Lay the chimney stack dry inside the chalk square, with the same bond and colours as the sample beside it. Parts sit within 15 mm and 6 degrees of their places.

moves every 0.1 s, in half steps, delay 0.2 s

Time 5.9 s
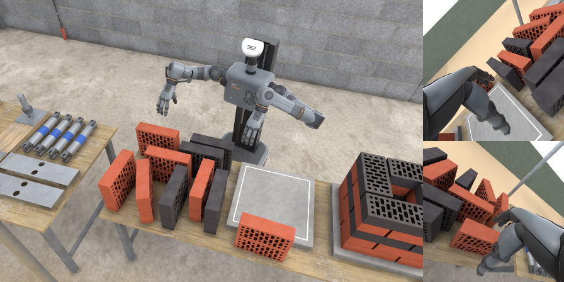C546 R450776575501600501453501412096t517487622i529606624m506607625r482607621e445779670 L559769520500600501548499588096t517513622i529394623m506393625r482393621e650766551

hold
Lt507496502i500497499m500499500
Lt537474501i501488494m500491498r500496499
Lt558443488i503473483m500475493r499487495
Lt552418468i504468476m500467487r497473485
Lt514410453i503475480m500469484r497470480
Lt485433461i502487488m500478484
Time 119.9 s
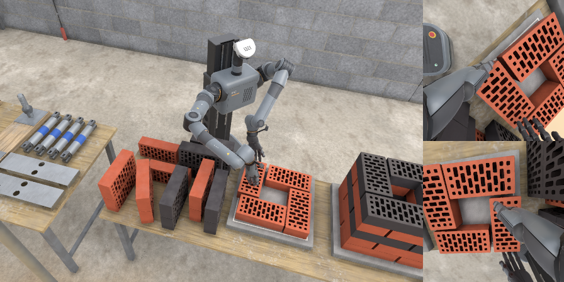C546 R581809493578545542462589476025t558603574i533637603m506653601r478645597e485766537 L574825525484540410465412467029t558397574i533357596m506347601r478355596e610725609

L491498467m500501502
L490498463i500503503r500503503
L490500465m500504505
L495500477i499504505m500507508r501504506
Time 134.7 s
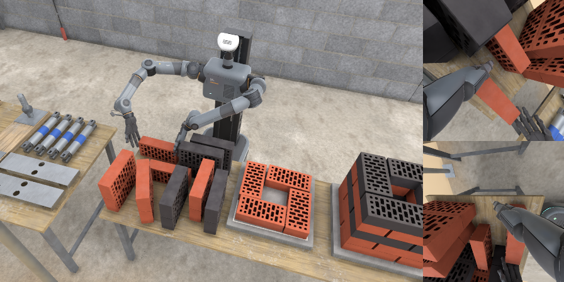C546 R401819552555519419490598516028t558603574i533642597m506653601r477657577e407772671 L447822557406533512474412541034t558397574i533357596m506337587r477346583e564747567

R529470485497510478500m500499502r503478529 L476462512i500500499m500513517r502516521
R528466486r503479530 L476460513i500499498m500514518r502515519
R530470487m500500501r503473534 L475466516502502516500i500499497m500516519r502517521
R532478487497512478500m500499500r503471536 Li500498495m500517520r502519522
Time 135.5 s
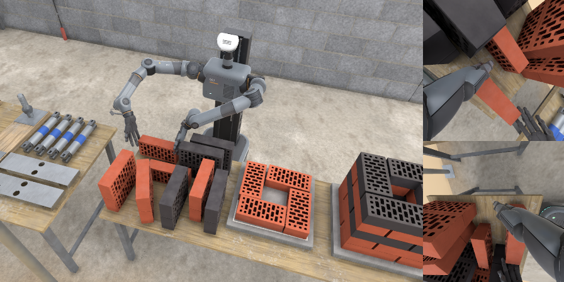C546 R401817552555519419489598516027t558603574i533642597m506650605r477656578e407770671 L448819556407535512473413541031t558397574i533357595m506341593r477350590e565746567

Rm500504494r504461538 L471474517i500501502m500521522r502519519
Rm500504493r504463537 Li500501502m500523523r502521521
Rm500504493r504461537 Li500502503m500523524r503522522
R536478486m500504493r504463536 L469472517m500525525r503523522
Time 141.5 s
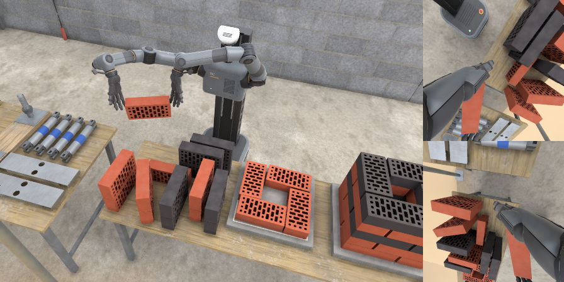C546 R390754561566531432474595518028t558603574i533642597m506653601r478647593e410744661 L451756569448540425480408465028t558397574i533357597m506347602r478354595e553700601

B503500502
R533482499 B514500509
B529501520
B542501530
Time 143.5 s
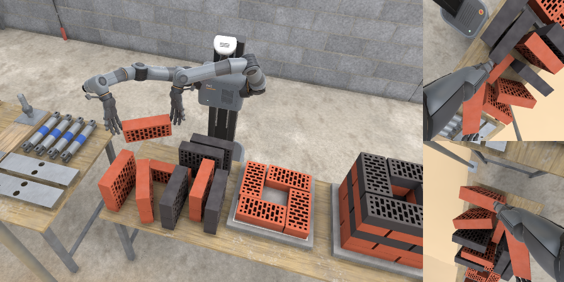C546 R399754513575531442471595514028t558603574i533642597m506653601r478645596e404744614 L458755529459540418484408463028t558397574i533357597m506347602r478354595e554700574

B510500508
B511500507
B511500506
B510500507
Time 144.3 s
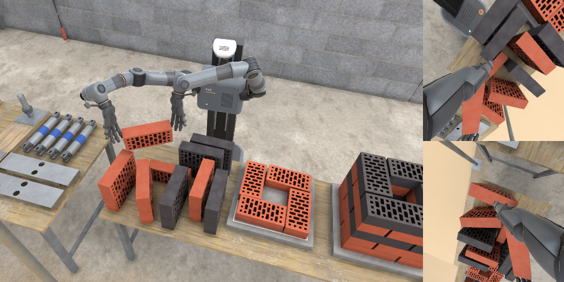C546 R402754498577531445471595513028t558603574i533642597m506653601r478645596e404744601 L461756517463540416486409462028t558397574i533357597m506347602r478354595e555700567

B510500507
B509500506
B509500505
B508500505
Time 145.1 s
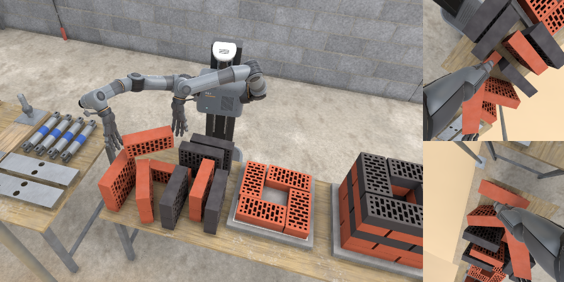C546 R406754486579531448470595512028t558603574i533642597m506653601r478645596e404744589 L464756507466540415487409462028t558397574i533357597m506347602r478354595e556700560

B504500502
hold
B501500501
hold
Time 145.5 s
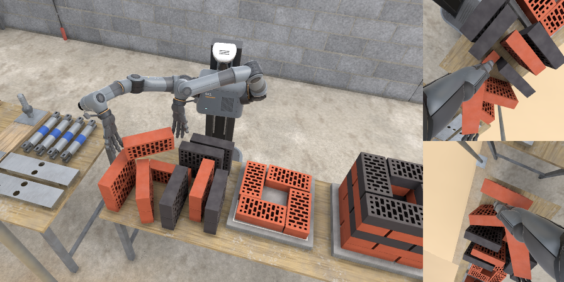C546 R406754484580531448471595512028t558603574i533642597m506653601r478645596e404744586 L464756504466541415487409461028t558397574i533357597m506347602r478354595e557700559

B501500500
Rr503470522 B502500501
B503500501
B503500502
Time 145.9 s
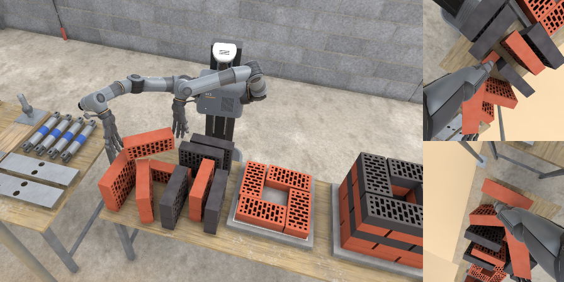C546 R407754483580531449470595512028t558603574i533642597m506653601r478645596e404744586 L465756504467540415487409461028t558397574i533357597m506347602r478354595e557700558

Rr503471522 B504500503
B504500504
B505500504
R532484505r503471522 B505500503
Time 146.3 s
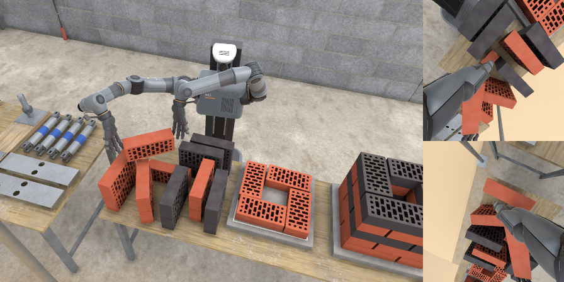C546 R408754480580531449470595512028t558603574i533642597m506653601r478644597e404744583 L465756502467541415488409461028t558397574i533357597m506347602r478354595e557700557

B505500503
B504500503
B504500503
hold
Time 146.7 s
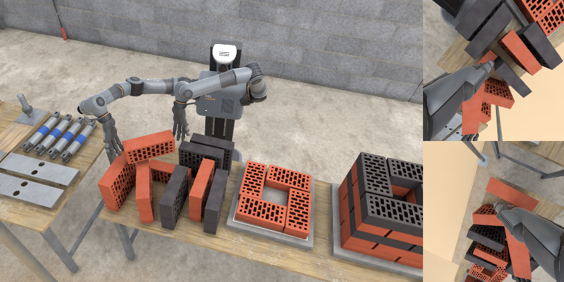C546 R409754477581531450470595511028t558603574i533642597m506653601r478645596e404744580 L466756499468541414488409461028t558397574i533357597m506347602r478354595e557700555

Rr503470522 B502500501
hold
B501500504
B500500516
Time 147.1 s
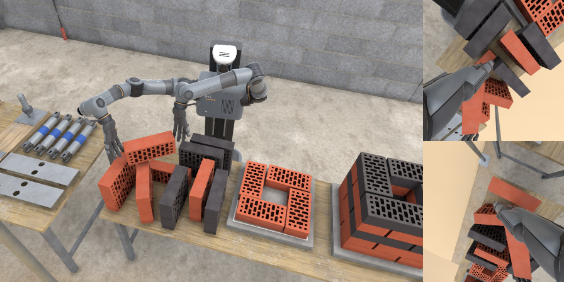C546 R409754476581531450470595511028t558603574i533642597m506653601r478645596e404744578 L467756498468541414488409461028t558397574i533357597m506347602r478354595e558700554

B500500534
R537482502 L490478490 B500500551
R541482501 L493480487 B500500562
R542484503 L493480487 B500500565
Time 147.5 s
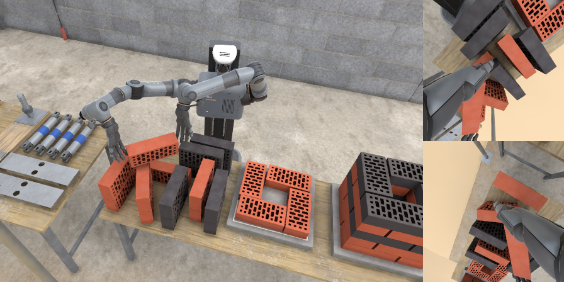C546 R426754464586532460469595508028t558603574i533642597m506653601r478645596e409744567 L480756492478540411493408461028t558397574i533357597m506347602r478354595e563700557

B500500562
B500500552
R524482517 Lr504531524 B500500537
R522482518r503471522 B500500518
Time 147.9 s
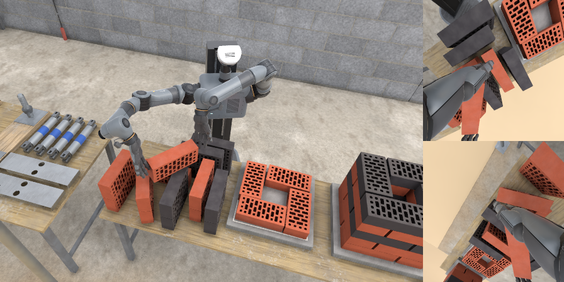C546 R454754449591532474468595503028t558603574i533642597m506653601r478644597e421744546 L503756486493540409499408460028t558397574i533357597m506347602r478354595e575700565

L481478490
R518484518 L479478488
hold
hold
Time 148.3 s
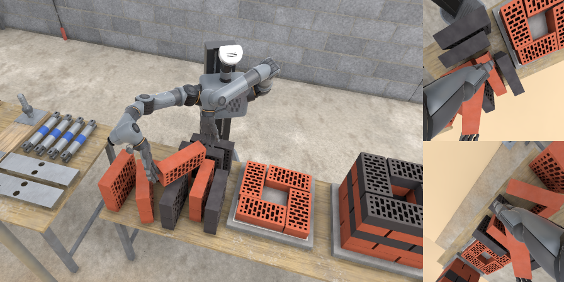C546 R459754447592531477468595502028t558603574i533642597m506653601r478645596e423744543 L507756486496540409500409460028t558397574i533357597m506347602r478354595e577700567

hold
Lr504531524 B500500500
Lr504531524
Lr504531524
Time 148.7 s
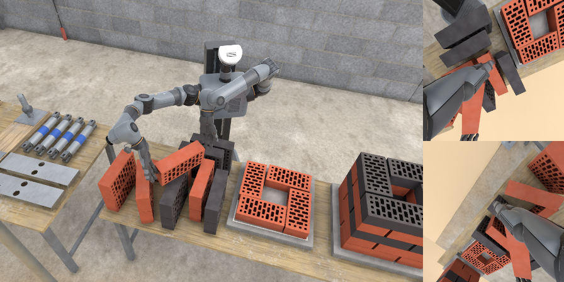C546 R458754447592531477468595502028t558603574i533642597m506653601r478645596e423744544 L506756486495541409500409459028t558397574i533357597m506347602r478354595e576700567

Lr504531524
Lr504531524
Lr504531524 B500500506
Lr504531524 B500500518
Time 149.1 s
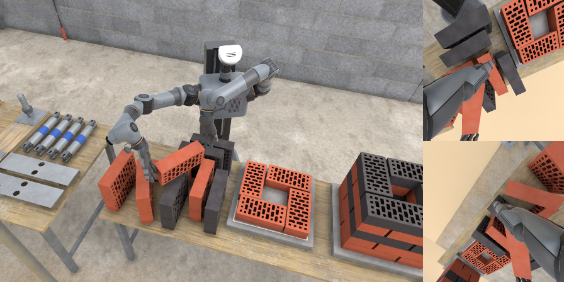C546 R458754448592531477468595502028t558603574i533642597m506653601r478645596e423744544 L506756486495541409500409459028t558397574i533357597m506347602r478354595e576700567

Lr504531524 B500500533
R534484513r503470523 L493480487r504531524 B500500547
R538482514 Lr504531524 B500500558
L495478487r504531524 B500500566
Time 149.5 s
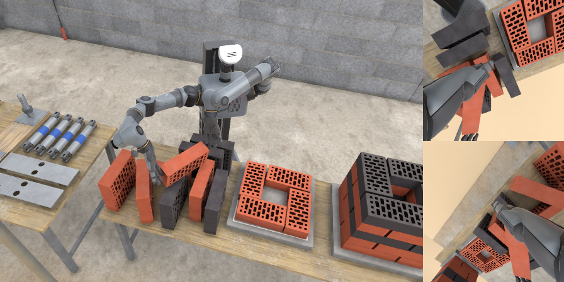C546 R472754443594532485468595500028t558603574i533642597m506653601r478645596e430744535 L517756485503540408504408460028t558397574i533357597m506347602r478354595e581700571

R531482518 Lr504531524 B500500571
Lr504531524 B500500573
Lr504531524 B500500573
Lr504531524 B500500569
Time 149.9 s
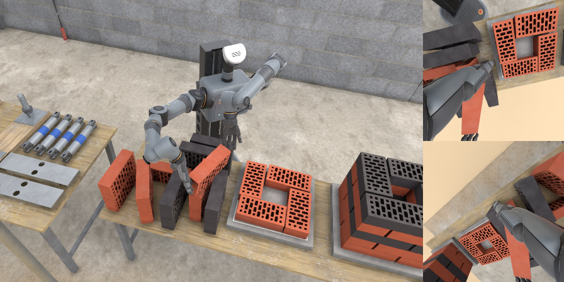C546 R512754435595532505468595493028t558603574i533642597m506653601r478645596e450744517 L547756486522540411512408462028t558397574i533357597m506347602r478354595e590700584

Lr504531524 B500500562
R518482527 Lr504531524 B500500552
Lr504531524 B500500540
Lr504531524 B500500527
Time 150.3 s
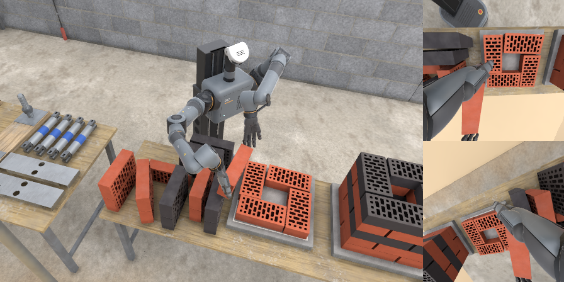C546 R551754436592532524471595486028t558603574i533642597m506653601r478645596e472744504 L575756493540540418519408465028t558397574i533357597m506347602r478354595e596700597

R510484524 L490478482r504531524 B500500512
R508484525 L489480480r504531524
Lr504531524
Lr504531524
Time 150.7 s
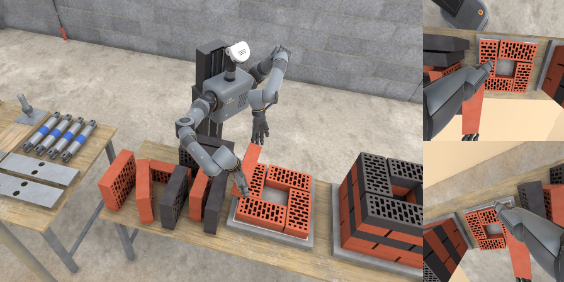C546 R557754437591531527472595485028t558603574i533642597m506653601r478645596e478744501 L579756495543540419521409465028t558397574i533357597m506347602r478354595e597700600

Lr504531524
L497478484r504531524
Lr504531524
Lr504531524
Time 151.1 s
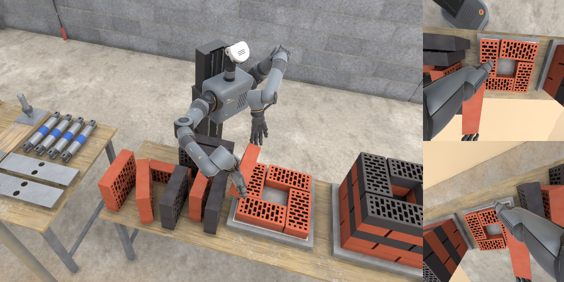C546 R557754437591531527472595485028t558603574i533642597m506653601r478645596e477744502 L578756495543541419521409465028t558397574i533357597m506347602r478354595e597700600

Lr504531524
Lr504531524
Lr504531524
Lr504531524
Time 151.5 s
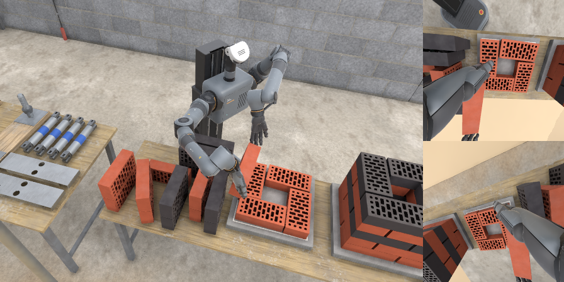C546 R557754437591531527472595485028t558603574i533642597m506653601r478645596e477744502 L578756495543541419521409465028t558397574i533357597m506347602r478354595e597700600

L494480483r504531524
R523496532 L493494487r504531524
R535512535523510495500 L492514492r504531524
R541534538 L494536493478480513500r504531524
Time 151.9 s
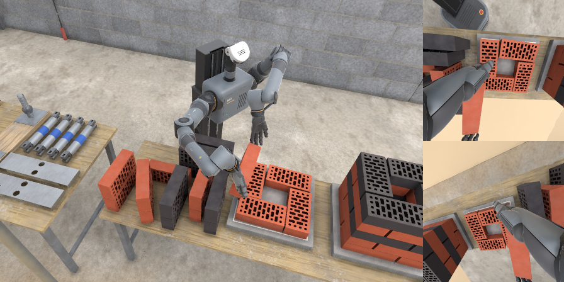C546 R557755437591531527472595485028t558603574i533642597m506653601r478645596e477744502 L578757495543541419521409465028t558397574i533357597m506347602r478354595e597700600

R541552536 L495552489r504531524
R530568534 L494562483r504532525
R519574531 L495564479r504532526
R513574530526512498500 L499564476r504531526
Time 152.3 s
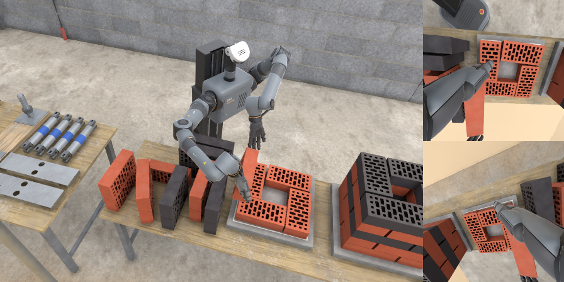C546 R562771439591531528473595484028t558603574i533642597m506653601r478643598e474749502 L577774498543541420522409465028t558397574i533357597m506347602r478351591e597702598

R513570530 L498560474r504531526
R513560530r503473520 L499548476r504534528
R515548529r503474519 L499534478r504534529
R515530529 L499516478
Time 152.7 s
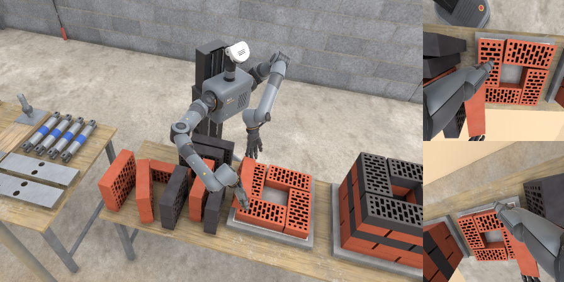C546 R562788439591531528473595484028t558603574i533642597m506653601r478643599e471754502 L577791497543541420522409465028t558397574i533357597m506347602r477350589e596706592

R513518532r503475518 L500504480477482509500r504534529
R513508530 L498496482r504534529
R513504530524510499500r502477517 L498490482477482509500r504534529
R516500527 L503486479r504534529
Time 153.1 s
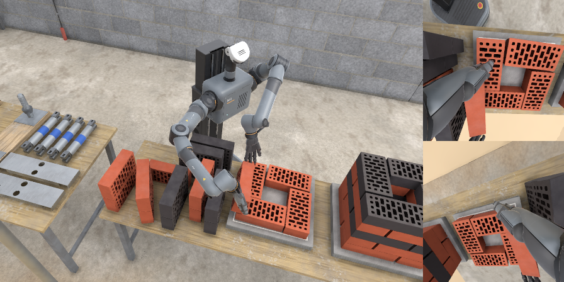C546 R562793439591530528473595485028t558603574i533642597m506653601r479641601e471756502 L576797498543540419521408466028t558397574i533357597m506347602r477350590e594708590

R524498523r502479516 L511482477479484509500r504534529
R535494521r502479515 L524480472r504534529
R544492521r502480515 L536480467r504534528
R551492519r502481515 L545480463r504534528
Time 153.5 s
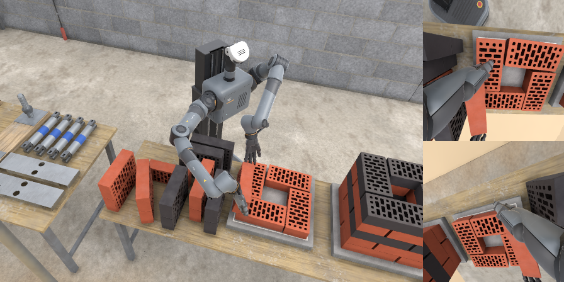C546 R565795439591530528473595485028t558603574i533642597m506653601r478641600e473757501 L579797498542541419522409466028t558397574i533357597m506347602r478351590e596708590

R557496516524510497500r502481515 L552484460479482507500r504534528e498500498
R561502515 L558488456r504534528e497504497
R562508513r502482514 L557490452r504534528e499508494
R564512512 L557494450476480503500e500512490
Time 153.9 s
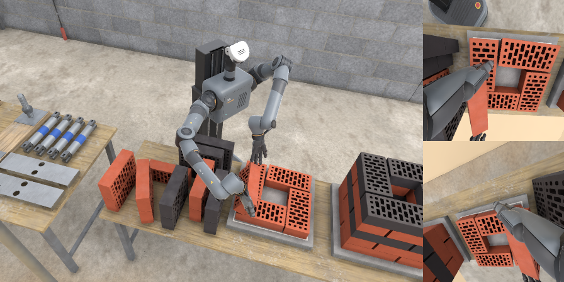C546 R573795437591530528473595485028t558603574i533642597m506653601r478642599e481759498 L587797496542542419523409465028t558397574i533357597m506347602r478351590e602710591

R564516512r502483514 L554498449474480504500r504534529e497512486
R558522514 L548504450
R553526517r502482516 L543506454
R543524519 L532504458r504534530
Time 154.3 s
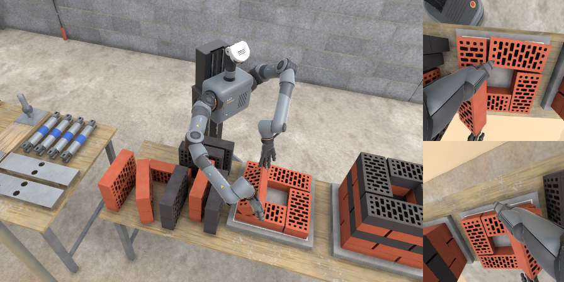C546 R584800434591530528473595485028t558603574i533642597m506653601r478645596e491762496 L599801492542542420524409465028t558397574i533357597m506347602r477349588e608714590

R533518521 L520500461r504534530
R524506525r502480518 L507490466r504534530
R519498529r502479518
Rr502479519 Lr504533529
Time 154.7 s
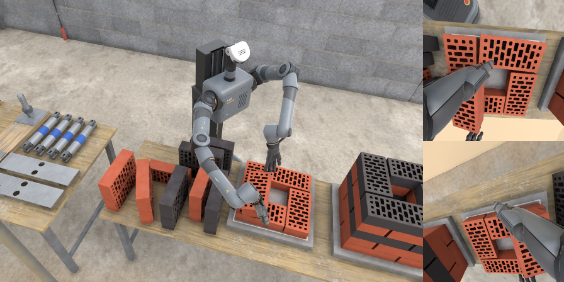C546 R588805433591531528473595484028t558603574i533642597m506653601r478646595e497765496 L605805490542542419523409465028t558397574i533357597m506347602r477350589e611717589

Rr502478519 Lr504533529
Lr504531527
Lr504531527
R507498529r502478519 L486482472r504531527
R499502531r502478519 L478486476r504531527
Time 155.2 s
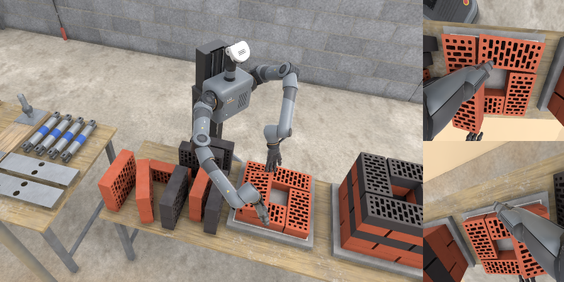C546 R588804433591531528473595483028t558603574i533642597m506653601r478645596e497765496 L605805490543541419522409465028t558397574i533357597m506347602r478351590e610717588

R489506531r502478518 L469490478477482507500r504531527
R481508533 L459494481477484507500r504531526
R478514531526512498500 L456500485477486507500r504532526
R480516531r502482514 L456502487479486507500r504531524
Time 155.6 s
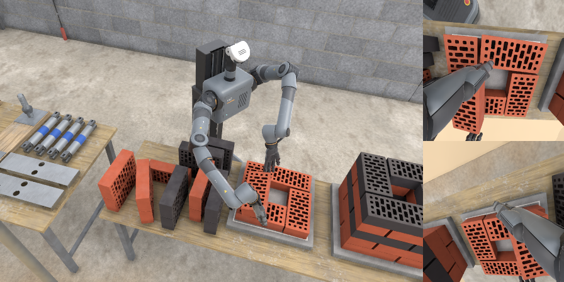C546 R583806433591530528474595483028t558603574i533642597m506653601r478641600e492765496 L601807492543541420522409465028t558397574i533357597m506347602r478355596e608716588

R485516526526512498500 L466502485480486504500r504529522
R490514521522510499500 L476502485480486504500
R492514512518508500500r502484512 L486504493483486506500r503525518
R492510502515506501500r502485511 L491504504487490505500r503525517
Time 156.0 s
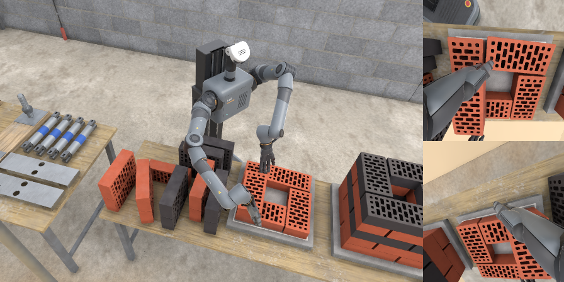C546 R578810433592530527474595483028t558603574i533642597m506653601r479638603e487766497 L596810494542541419519409464028t558397574i533357597m506347602r479361603e604716586

R490504494511504502500r501488509 L494500512491492504500r503520513
R488490484506504501500 L497490515494494501500r502516509
R488464482502504502500r501495504 L501464514496496501500r501507504
R492440490500502502500r499505496e505470497 L505440513498496500500r501500500
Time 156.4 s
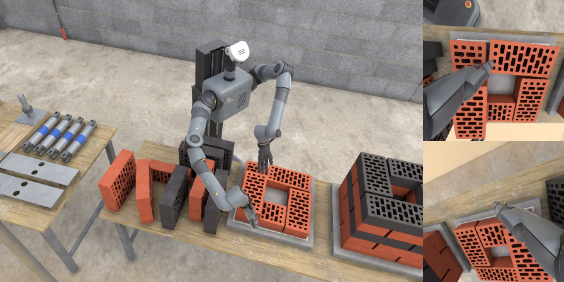C546 R576810430591531527473595484028t558603574i533642597m506653601r480626612e488767497 L595810498542541419519409464028t558397574i533357597m506347602r481378615e603714587

R500426502500502502500r499513490e500462500 L511426512498500500500r500494497e504480520
R509422512502504502500r499513489e498464500 L519422510500506498500r498482487
R520434524503508503500r499510492e489466505 L534430515499514496500r498480484
R526450533501512506500r499507493 L548446520498520492500r498484486
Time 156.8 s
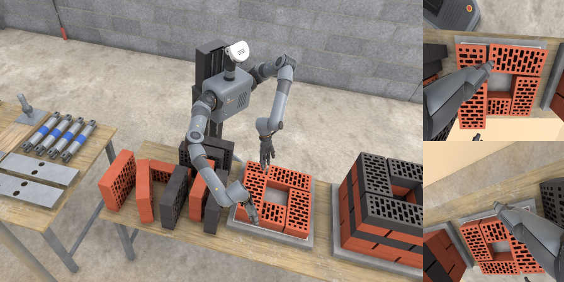C546 R576796431591532525471595485028t558603574i533642597m506653601r479637605e489760496 L597796500541540418518409464028t558397574i533357597m506347602r480372611e607707595

R532468544503514505500r499505495 L561464523499526488500
R540480552504516507500 L570474527501532487500
R543488556504516507500 L573482531501534487500r500499499
R546490557506516507500 L575484532499534486500
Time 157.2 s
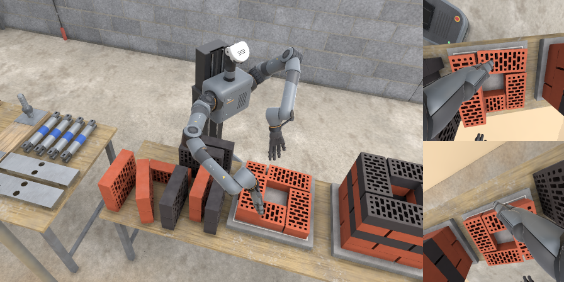C546 R583788439592536516466593490028t558603574i533642597m506653601r478644598e485754498 L609787505527538411504408462028t558397574i533357597m506347602r478356598e619706609

R544488558506516507500 L573484533499534486500
R542488558506518507500 L571484531499534486500e553522570
R542488558506518507500 L569486532499534486500
R542490560506518507500 L567486534499534486500
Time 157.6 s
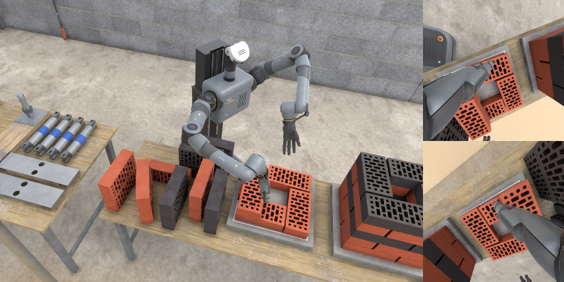C546 R593786452591540506460592498028t558603574i533642597m506653601r478644597e486750498 L624784512506536407485408464028t558397574i533357597m506347602r478356597e632711624

R545492562508518506500 L568486536498536484500
R547490561508516506500 L568486536498536484500
R547488563508516506500 L568486538499534486500
R545488564507518505500 L568488538497534486500
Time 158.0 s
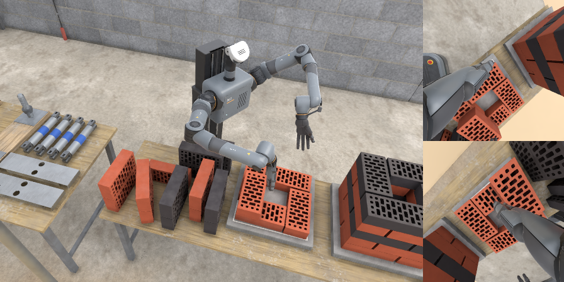C546 R603784465589545495456589509028t558603574i533642597m506653601r478644597e491746498 L638781519485535408466410471028t558397574i533357597m506347602r478356597e642719640

R543490564507518505500 L566488539495534485500
R545490564509518504500e542478503 L564488541497534484500
R546490568509518504500 L563488541497536484500
R546490568509518502500 L563490541495536485500
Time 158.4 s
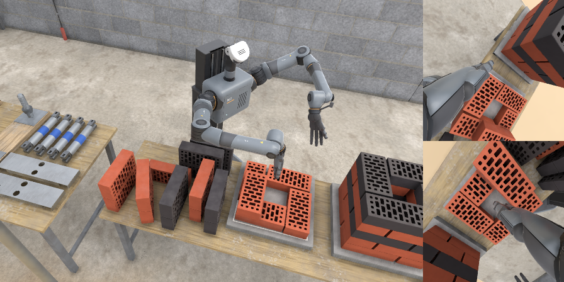C546 R613782478586548486455587520028t558603574i533642597m506653601r478644597e499743498 L652778528466536413451414484028t558397574i533357597m506347602r478356597e646728653

R546490568509518502500 L563492543495534487500
R546490568509518502500 L563490543495534487500
R546490570509518502500 L563490545495536485500
R546490570511518502500 L563492545493536485500e500512510
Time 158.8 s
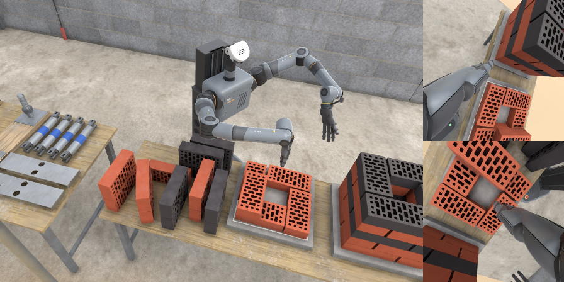C546 R624780495582552476457584533028t558603574i533642597m506653601r478644597e510739500 L667776539446537425440420504028t558397574i533357597m506347602r478356597e647735660

R547490572511518502500 L563494545493534485500
R547492572509518502500 L564492547493534485500
R549494573508518500500 L564496549493534485500
R550496575510518498500e560484530 L564500547491534486500
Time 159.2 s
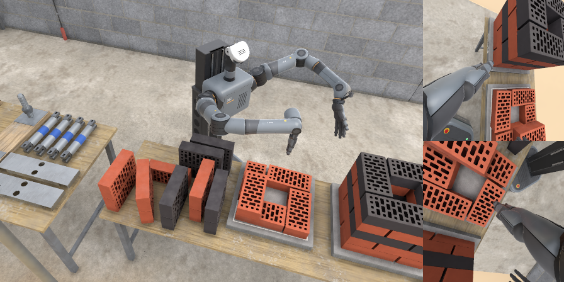C546 R634778510577555468461581545028t558603574i533642597m506653601r478644597e523736504 L681774550432540439435428525028t558397574i533357597m506347602r478356597e647738661

R544498570510516498500 L559504544491532488500
R541500563508514498500 L554504541493528489500
R531502548506512499500 L542504532494522491500
R522502536504510499500 L530504522496516493500
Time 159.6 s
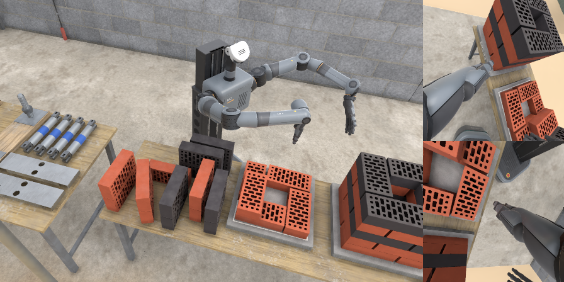C546 R643778524574556463468578553028t558603574i533642597m506653601r478644597e535734510 L692775559424543451437435542028t558397574i533357597m506347602r478356597e650742657

R513500520 L515502513499510494500
R503498505502500500500
L500498500500500500500
hold
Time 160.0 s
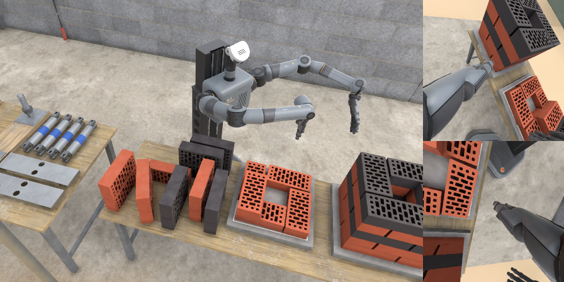C546 R647778528572557461470577556028t558603574i533642597m506653601r478644597e539733513 L697776562422545457438438549028t558397574i533357597m506347602r478356597e651744654

hold
hold
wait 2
R498500498
hold
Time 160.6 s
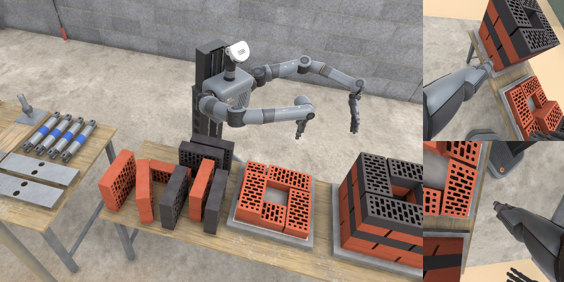C546 R646778528573557461470577556028t558603574i533642597m506653601r478644597e539733513 L697775562421544457438438548028t558397574i533357597m506347602r478356597e651744653

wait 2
B500500498
B500500494
B500500486
L498500498 B500500477
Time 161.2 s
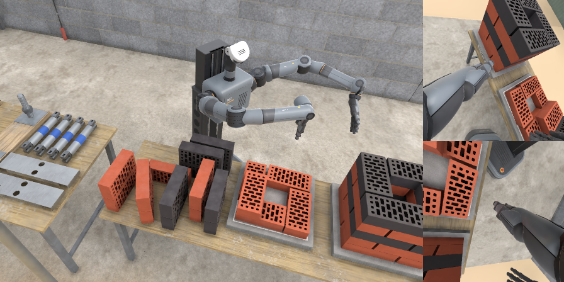C546 R646778528573557461470577556028t558603574i533642597m506653601r478644597e538733513 L697775562421544457438438549028t558397574i533357597m506347602r478356597e651744653

L497500497 B500500469
R497500497 B500500463
L497500497 B500500457
B500500452
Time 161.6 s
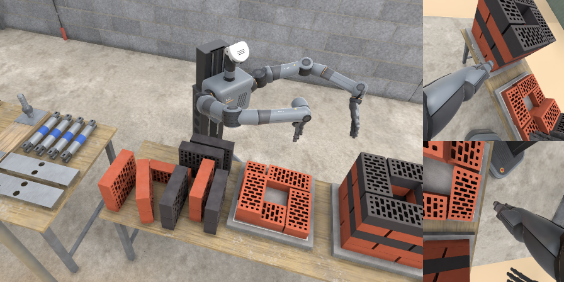C546 R637778518569557455475577559028t558603574i533642597m506653601r478644597e529733512 L691776547418544464443438554028t558397574i533357597m506347602r478356597e653744642

R498500500500502500500 B500500446
B500500440
R498498498 L498498498 B500500434
B500500430
